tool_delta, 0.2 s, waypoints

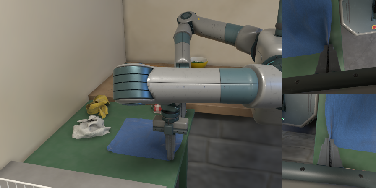R 169 678 1227, 0 100 0, -96 0 28, 2. L 90 678 950, 0 100 -1, 96 0 -28, 2. Base. Camera 694, -2 39 92, 100 4 0

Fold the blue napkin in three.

R501511476513500501498 L500488476487501499498 B500500500
